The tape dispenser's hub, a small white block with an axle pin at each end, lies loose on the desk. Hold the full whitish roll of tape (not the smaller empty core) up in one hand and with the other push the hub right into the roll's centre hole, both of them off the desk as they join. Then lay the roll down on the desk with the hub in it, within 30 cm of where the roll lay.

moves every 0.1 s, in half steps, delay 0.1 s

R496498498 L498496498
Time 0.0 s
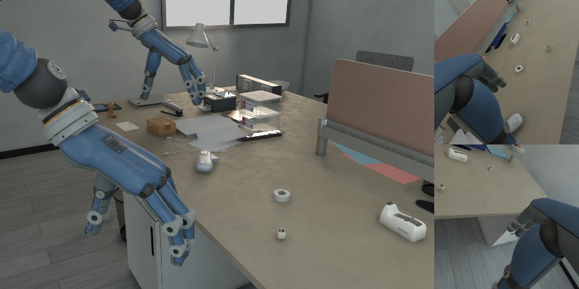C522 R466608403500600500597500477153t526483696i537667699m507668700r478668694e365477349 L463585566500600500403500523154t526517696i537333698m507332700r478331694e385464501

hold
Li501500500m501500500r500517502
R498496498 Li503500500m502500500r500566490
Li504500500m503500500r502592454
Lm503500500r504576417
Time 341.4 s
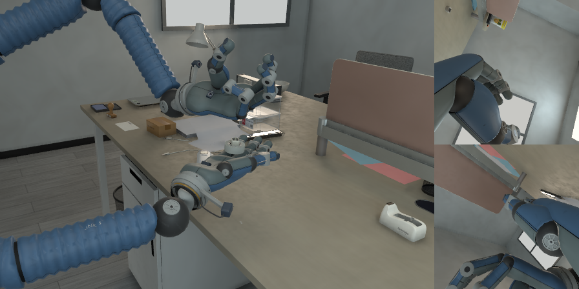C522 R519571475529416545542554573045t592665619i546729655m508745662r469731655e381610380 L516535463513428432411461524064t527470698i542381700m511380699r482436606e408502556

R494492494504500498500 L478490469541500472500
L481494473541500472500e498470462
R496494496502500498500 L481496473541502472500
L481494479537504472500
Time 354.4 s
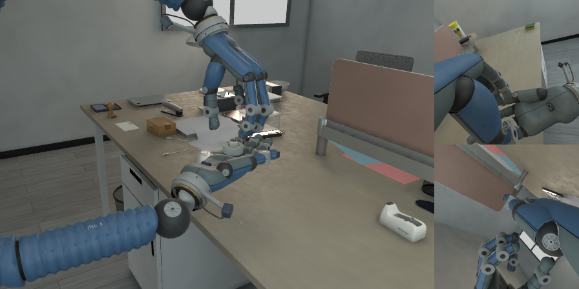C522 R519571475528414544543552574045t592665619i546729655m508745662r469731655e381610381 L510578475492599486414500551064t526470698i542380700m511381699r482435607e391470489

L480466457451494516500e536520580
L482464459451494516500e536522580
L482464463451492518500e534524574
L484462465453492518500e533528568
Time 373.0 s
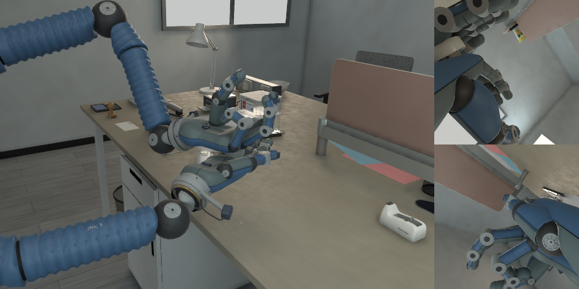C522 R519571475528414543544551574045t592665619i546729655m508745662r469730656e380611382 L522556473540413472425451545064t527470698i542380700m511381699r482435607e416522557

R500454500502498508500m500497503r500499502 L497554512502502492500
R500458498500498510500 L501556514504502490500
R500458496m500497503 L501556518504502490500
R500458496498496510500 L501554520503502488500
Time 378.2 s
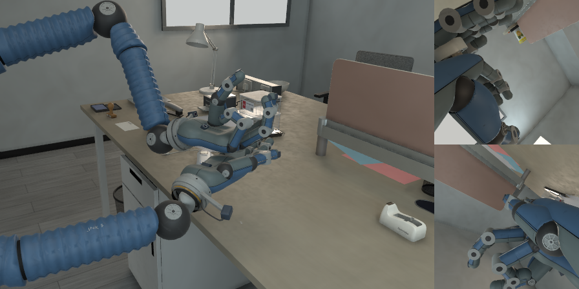C522 R519571475527413542545550574045t592665619i546729655m508744663r469731655e381610383 L522556473541413473425451545065t525471698i542380700m511381699r482435607e416523557

R505448512 L488550495490498496500
R502448510510500504500m500498503
Rm500499502 L490550494488498499500
Rm500499501r500499501 L490548496488500499500
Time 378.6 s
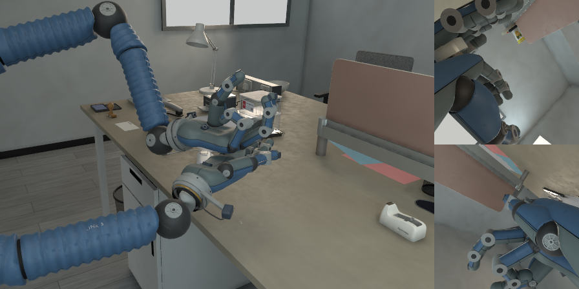C522 R520571475528414543544551574044t592665619i546729655m508743665r469730657e381609382 L522556473541413473424451544064t527470698i542380700m511381699r482435607e416523557

R498446506510502502500m500497503 L492548498490500496500
R498446504508500504500 L494548502494502496500t499499500
R496448502506500504500m500499501r501500500 L496548506496502494500
L496548508
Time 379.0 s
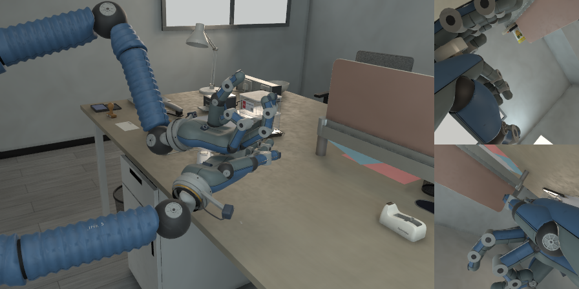C522 R520571475528414543544551574044t592665619i546729655m508743665r469730657e381609382 L522556473540413473424451544064t527470698i542380700m511381699r482435607e416523557

R498448502504500506500m500499501r501500500 L496548508496500492500
Rr500499501 Lt499500500
Rm501498502 Lt500501500
hold
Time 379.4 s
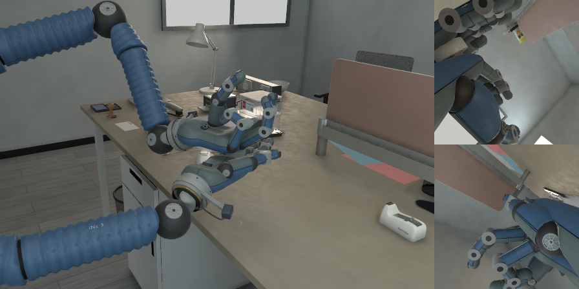C522 R519571475527414543545551574045t592665619i546729655m508745662r470732654e381610383 L522556473541413473425451544063t526469698i542380700m511381699r482435607e416523557

R500452504
Rr499497503 L496548506
Rm500498502
hold
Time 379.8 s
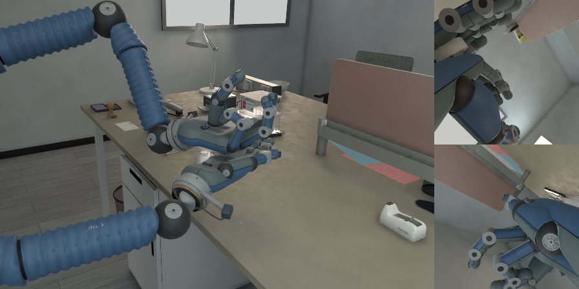C522 R519571475527414543545550574045t592665619i546729655m508745662r470732654e381610383 L522556473541413473425451544064t526470698i542380700m511381699r482435607e416523557

Rm500498503r499498503
Rm500497504r500497504
Rr500497504
Rm499497504
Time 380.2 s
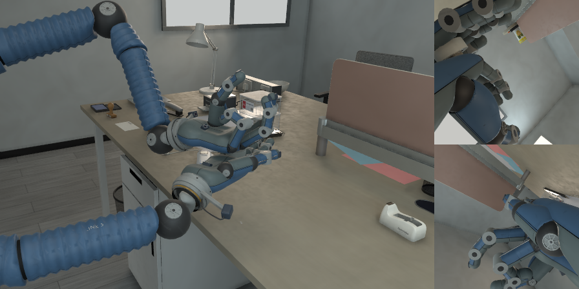C522 R519571475527414543545551574045t592665619i546729655m508745661r469731655e381610382 L522556473541413473425451545064t526470698i542380700m511381699r482435607e416523557

hold
Rr500498503
Li500499500
Rm500497504
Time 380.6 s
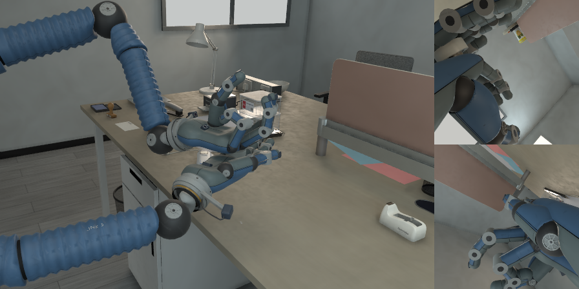C522 R519571475527414543545550574045t592665619i546729655m507745662r469731655e381610382 L522556473541413473425451545064t526470698i542380700m511381699r482435607e416523557

hold
Rr500498502
hold
R500456504504498508500
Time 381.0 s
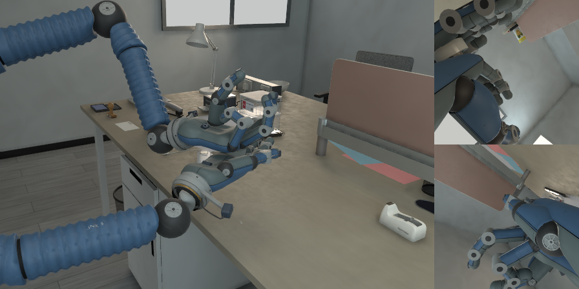C522 R519570475527414543545550574045t592665619i546729655m507745662r469731656e381610383 L522556473541413473425451545064t526470698i542380700m511381699r482435607e416523557

hold
Rm500497503 Li499501500
Rr501498502
Rm501497503
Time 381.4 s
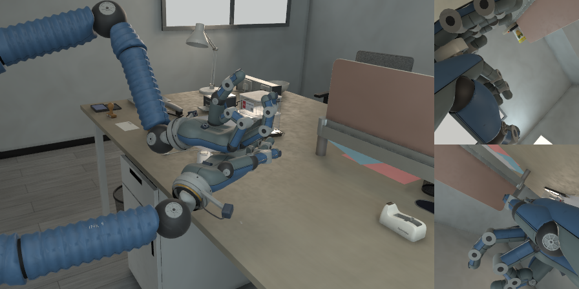C522 R519570475527414542545550574045t592665619i546729655m508745663r469731655e381609383 L522556473541413473425451544064t526470698i542380700m511381699r482435607e416523557

Li500500501
hold
Li501500500
Rm499498503r499499502
hold
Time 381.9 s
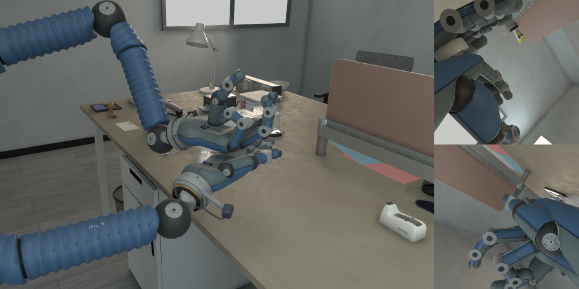C522 R519570475527414542545550574045t592665619i546729655m508744663r470731656e381609383 L522556473541413473425451544064t526470698i542381700m511381699r482435607e416523557

R496460504r499499502 L496546504498500492500
R496468502502498508500 L496536502500500494500
R494478500500498506500r500499502 L496520500502500496500
R494492498498498504500r500498502 L498500500502500498500
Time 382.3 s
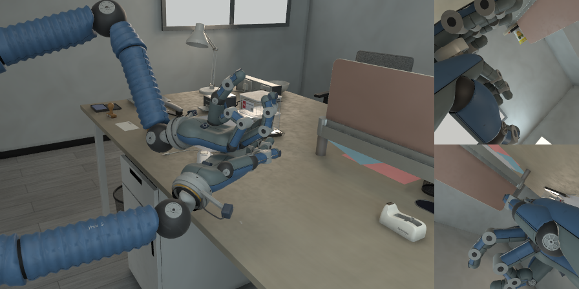C522 R519570475527414542545550574045t592665619i546729655m508745662r469732655e381610383 L522556473542414472426450544064t526470698i542380700m511381699r482435607e415522557

R496500496r500497503 L498486500502500498500
R498504496498498504500r500497503 L498476500
Rm500499501r500499500 L498466498
L500460498
